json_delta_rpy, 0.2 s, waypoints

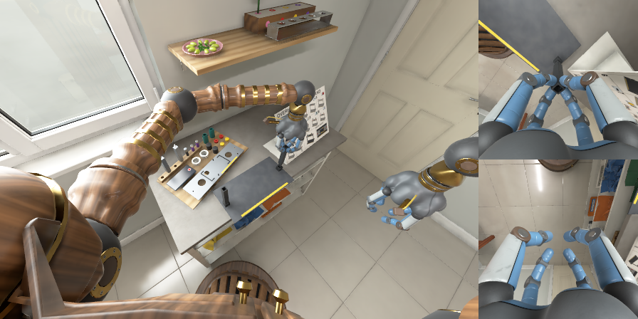R 426 -410 249, 0 0 -100, 100 2 0, 38, tips 0 -29 179, 28 0 179, 0 29 178, -28 0 179. L 696 -87 190, 0 0 -100, 66 75 0, 14, tips 0 17 177, 17 0 177, 0 -17 177, -17 0 178. Base. Camera 110 12 810, 60 13 -79, 21 -98 0

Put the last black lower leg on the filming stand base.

{"right": {"position": {"x": -0.2, "y": 0.0, "z": -0.4}, "thumb": {"thumb_x": 0.0, "thumb_y": -0.2, "thumb_z": 0.1}, "index": {"index_x": 0.6, "index_y": 0.0, "index_z": -0.5}, "middle": {"middle_x": 0.0, "middle_y": -0.5, "middle_z": -0.5}, "ring": {"ring_x": 0.5, "ring_y": 0.0, "ring_z": -0.4}}, "left": {"position": {"x": -0.5, "y": -0.4, "z": -5.5}, "grip": 0.00, "thumb": {"thumb_x": 0.0, "thumb_y": -21.8, "thumb_z": -13.9}, "index": {"index_x": -31.9, "index_y": 0.0, "index_z": -22.9}, "middle": {"middle_x": 0.0, "middle_y": 31.1, "middle_z": -22.0}, "ring": {"ring_x": 33.0, "ring_y": -0.9, "ring_z": -24.0}}, "base": {"forward": 0.0, "left": 0.1, "turn_left": 0.0}}
